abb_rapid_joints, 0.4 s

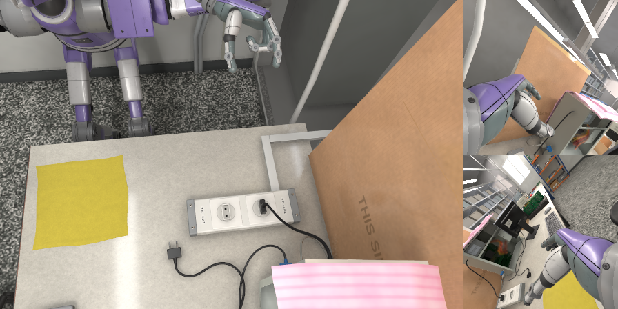R joints 78 31 2 122 68 -88 91, 543 -129 271, 14 96 -25, 94 -21 -26, 96, tips 15 -12 123, 21 106 124, 4 106 125, -13 107 122. L joints 61 94 29 129 51 -94 120, 453 429 449, 93 -1 -37, -11 -97 -24, 44, tips 15 -6 125, 15 -86 126, 6 -44 74, -10 -40 65. Torso joints 250. Camera 852 292 958, -39 13 -91, 14 99 8
T_ROB_R: MoveAbsJ [78.4,30.5,2.5,122.3,68.1,-87.8,91.1], vmax, fine, tool0;
T_ROB_R: g_MoveTo 96.0;
T_ROB_R: Set_thumb [14.9,-12.0,123.1];
T_ROB_R: Set_index [21.1,105.6,124.3];
T_ROB_R: Set_middle [3.9,106.3,125.3];
T_ROB_R: Set_ring [-12.6,106.7,121.6];
T_ROB_L: MoveAbsJ [60.5,94.2,29.5,129.2,50.8,-94.3,120.3], vmax, fine, tool0;
T_ROB_L: g_MoveTo 44.1;
T_ROB_L: Set_thumb [15.3,-6.0,125.2];
T_ROB_L: Set_index [15.4,-86.5,126.3];
T_ROB_L: Set_middle [6.0,-43.7,73.9];
T_ROB_L: Set_ring [-10.1,-40.5,65.3];
Set_torso [249.7];

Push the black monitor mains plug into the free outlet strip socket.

T_ROB_L: MoveAbsJ [59.7,77.9,31.2,131.3,45.4,-89.9,94.2], vmax, fine, tool0;
T_ROB_L: g_MoveTo 45.6;
T_ROB_L: Set_thumb [15.4,-3.8,124.0];
T_ROB_L: Set_index [15.0,-89.3,125.0];
T_ROB_L: Set_middle [5.8,-43.7,74.0];
T_ROB_L: Set_ring [-10.1,-39.8,66.0];
